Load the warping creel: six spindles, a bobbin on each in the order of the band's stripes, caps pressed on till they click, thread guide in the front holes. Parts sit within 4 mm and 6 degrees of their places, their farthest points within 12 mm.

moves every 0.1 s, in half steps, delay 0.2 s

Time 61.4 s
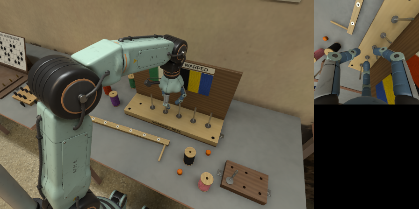C547 R513636374500600499542501591035t500475646i523513647m478512646e455553313

R571510414
R569512414500500500500
R568512418
R570514416
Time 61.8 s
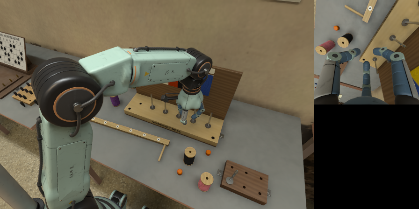C547 R528638355499600500542500591035t500475646i523513647m478512646e459553310

R571514414
R569512414
R566512416
R569510414
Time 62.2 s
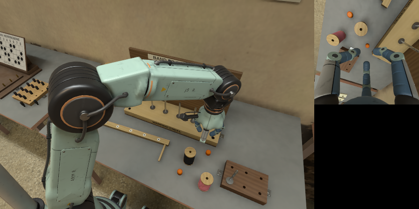C547 R543641337499600500542500591035t500475646i523513647m478512646e466555307

R568508416
R568508418
R557506430500500498500
R544506446
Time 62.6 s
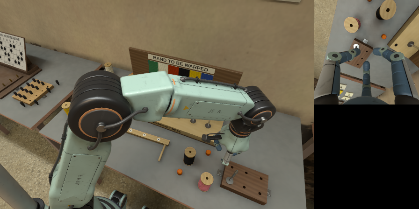C547 R558643318499600500541500591035t500475646i523513647m478512646e476558304

R522504472
hold
R500500500
hold
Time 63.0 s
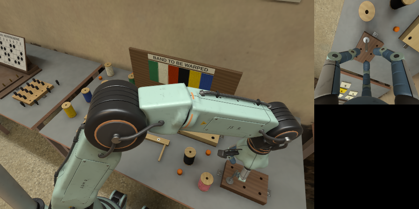C547 R564643311500600500541500591035t500475646i523513647m478512646e481560302

R500504500t500505501i494497500m504498501
R498522500500502500500t500511501i489494500m510495501
R496542499t500512500i489494500m510494500
R498550500t500507499i494497499m506496499
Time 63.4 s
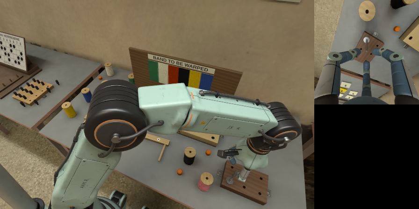C547 R563645311500600500542500591027t500479647i518511647m481511647e481560302

R500550500t500505498i493496497m507496497
R500538500t500504500i496498500m504498500
R500522500t500503499i495497498m505498498
R500510500t500507497i491495495m509495495
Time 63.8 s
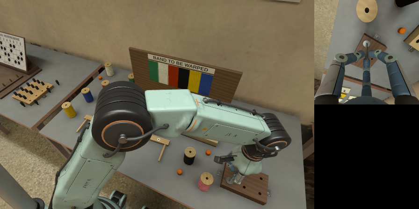C547 R563656311500600500542500591007t500489646i510506646m490506646e483562303

Rt500510494i487492491m513493491
Rt500509495i488493493m511493493
Ri489494493
hold
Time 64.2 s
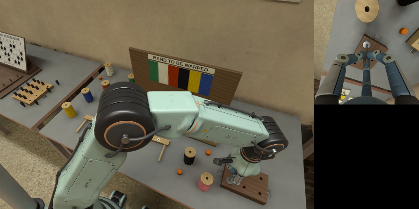C547 R563657311500600500542500591003t500490645i508504645m492505645e484562303

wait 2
R500466500
R495436505
R476438530
R453454560
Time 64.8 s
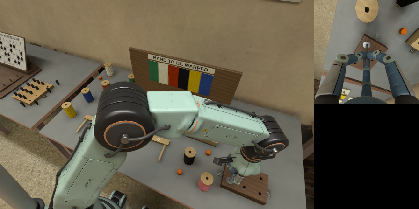C547 R563650311500600500542500591003t500490645i508504645m491505645e481561302

R437468579
R432476584
R430482584
R430484582500500502500
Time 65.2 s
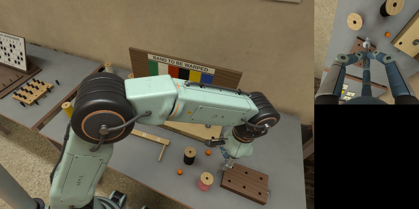C547 R552643324500600500542500591003t500490645i508504645m491505645e470556306

R429486579
R426488581
R424490581
R425494577
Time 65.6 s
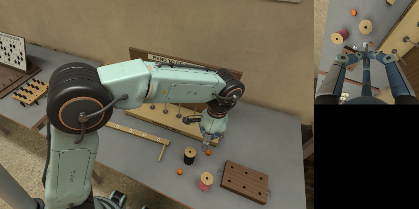C547 R537639342500600499542501591003t500490645i508504645m491505645e461553308

R425494579
R425496579
R425500577
R423502576
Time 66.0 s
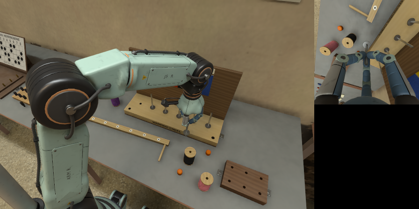C547 R521638359500600499542501591003t500490645i508504645m491505645e454552309

R421502576
R421504578
R421508578
R423510576
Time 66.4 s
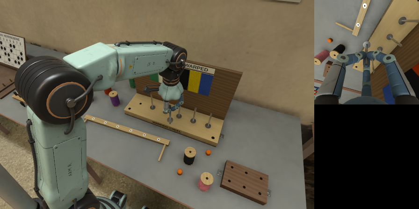C547 R504638376500600499542500591003t500490645i508504645m491505645e452552312

R423512576
R425514579500500500500
R427516579
R431516578
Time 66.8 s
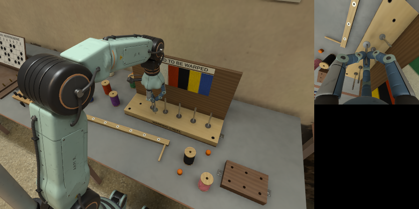C547 R487640392500600499542501591003t500490645i507504645m491505645e451555320

R446516566
R459516553
R478510530i490494494
hold
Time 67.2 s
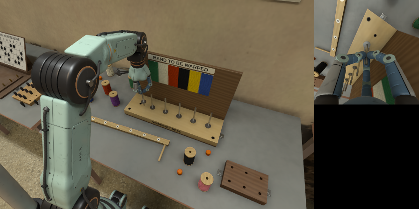C547 R474644408500600499542501591003t500490645i507504645m491505645e450560330

hold
hold
R492502511
R486504520500498498500
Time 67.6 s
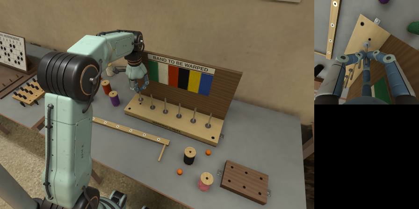C547 R472645410500600499542501591003t500490645i508504645m491505645e450560330

R489506516
R497506505
R500508500
R500510500
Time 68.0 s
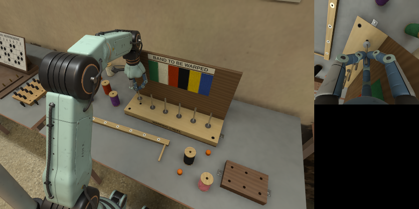C547 R470646413501600499542500591003t500490645i508504645m491505645e449561333

R500510500
R500508500
R500506500
R500506500
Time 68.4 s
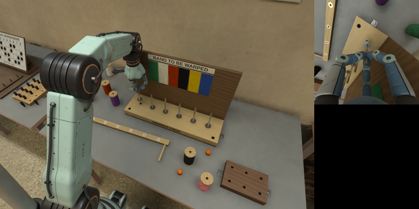C547 R470648413501600500542500591003t500490645i508504645m491505645e449562333

hold
hold
hold
R500512500498502500500
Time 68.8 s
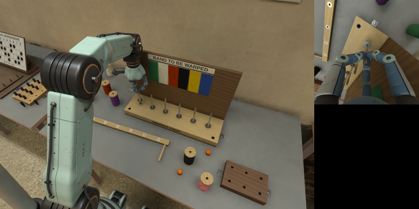C547 R470649413501600500542500591003t500490645i508504645m491505645e449562333

R500524500
R500530500
R500532498
R500530498
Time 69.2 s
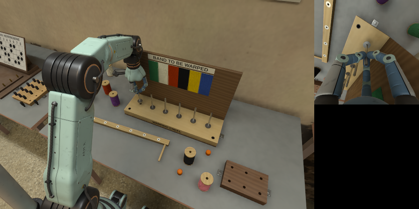C547 R470652413501600499542500591003t500490645i508504645m492505645e450563334

R500524500
R500516500
R500510500
hold
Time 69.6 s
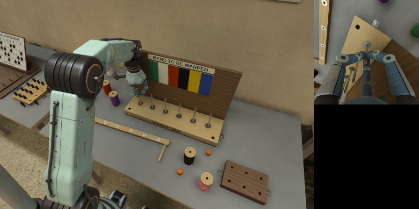C547 R470656413501600499542500591003t500490645i507504645m492505645e450563335

hold
R500506500t500504497i495497497m505496497
R500504500t500501500i499500500m501500500
Rt500498500i502501500m498501500
R500498498t500496500i504502500m497502500
R500472500t500489500i511506500m490506500
R496444501t500476501i523513501m478513501
R470436506t500475502i523513502m478513502
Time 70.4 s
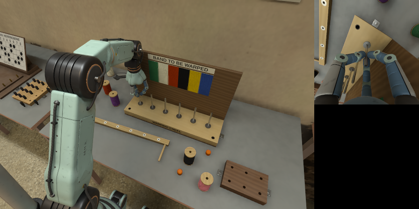C547 R470654413501600499542501591012t500485645i512507645m488507645e450563335

R442448513t500482501
R420470521
R408488522
R401502523
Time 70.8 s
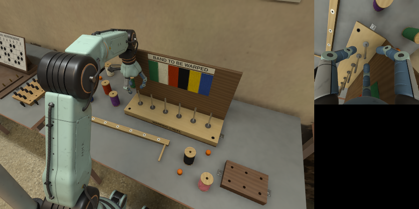C547 R462643415501600499542501591060t500461647i533519647m467519647e446561333

R400510522
R401514523
R402518521
R402522519502498502500
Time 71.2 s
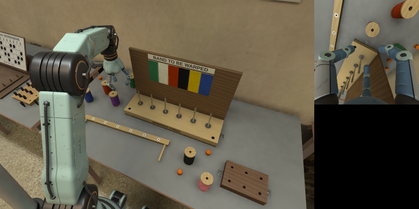C547 R440644420501600499542501591063t500460647i534520647m466520647e439563337

R404524521
R404524521502500502500
R404524521
R406522520
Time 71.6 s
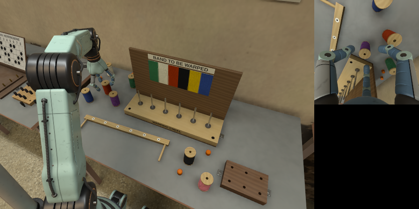C547 R419648425501600499542501591063t500460647i534520647m466520647e431568343

R409520518
R421514517
R440508512
R468502506
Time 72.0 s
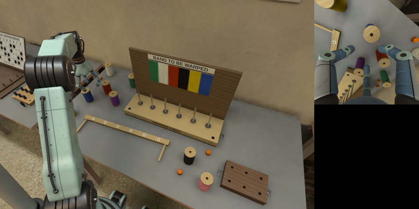C547 R399653429500600499542501591063t500460647i534520647m466520647e422574349

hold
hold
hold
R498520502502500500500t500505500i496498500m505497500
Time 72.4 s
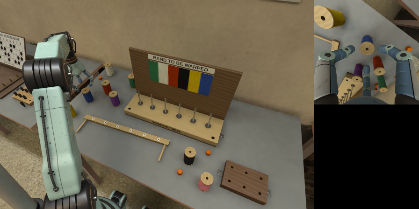C547 R393653430500600500542500591063t500460647i534520647m466520647e420575350

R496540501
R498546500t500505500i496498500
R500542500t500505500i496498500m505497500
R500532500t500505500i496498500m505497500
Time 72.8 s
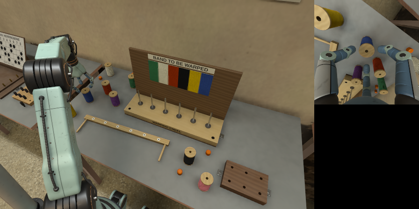C547 R393659430500600500542500591055t500464647i531518647m470518647e420577351

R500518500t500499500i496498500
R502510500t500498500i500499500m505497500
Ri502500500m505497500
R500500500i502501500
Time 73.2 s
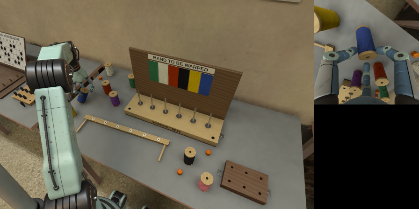C547 R393664430500600500542500591047t500467647i527516647m475515647e420578352

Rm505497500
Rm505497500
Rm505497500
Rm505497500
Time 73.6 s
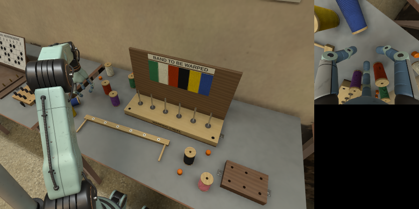C547 R393665430500600500542500591044t500465647i529517647m481511647e420578352

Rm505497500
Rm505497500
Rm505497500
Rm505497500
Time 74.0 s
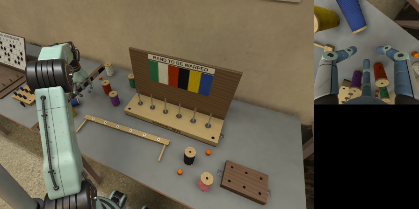C547 R393665430500600500542500591041t500465647i529517647m486508647e420578352

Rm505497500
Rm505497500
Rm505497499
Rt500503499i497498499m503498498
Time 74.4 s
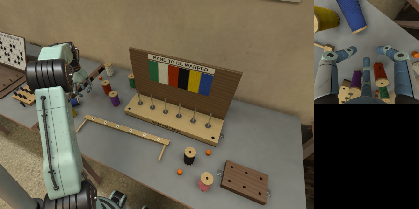C547 R393665430500600500542500591036t500465647i529517647m491505647e420578352

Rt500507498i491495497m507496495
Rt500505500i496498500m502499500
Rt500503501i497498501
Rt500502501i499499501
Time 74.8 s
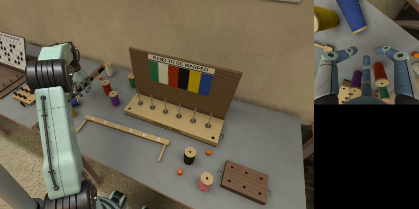C547 R393665430500600500542500591024t500471645i524514645m498501644e420578352

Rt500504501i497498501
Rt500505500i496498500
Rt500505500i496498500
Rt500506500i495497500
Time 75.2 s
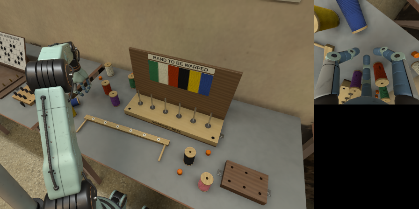C547 R393665430500600500542500591021t500474647i522513647m496502646e420578352

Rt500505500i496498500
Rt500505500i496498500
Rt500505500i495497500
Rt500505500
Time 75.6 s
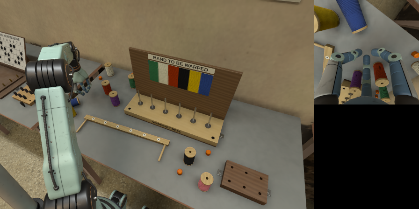C547 R393665430500600500542500591013t500481647i517510647m496502646e420578352

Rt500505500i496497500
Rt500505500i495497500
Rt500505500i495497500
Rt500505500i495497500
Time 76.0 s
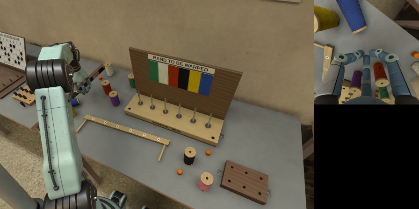C547 R393665430500600500542500591005t500487647i513507647m496502646e420578352

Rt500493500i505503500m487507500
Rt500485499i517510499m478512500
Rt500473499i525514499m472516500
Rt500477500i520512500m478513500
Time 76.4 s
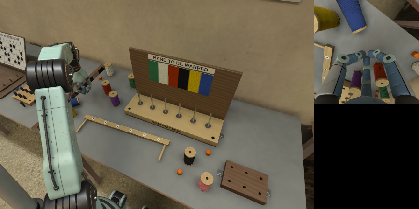C547 R393665430500600500542500591016t500483647i514508647m488507646e420578352

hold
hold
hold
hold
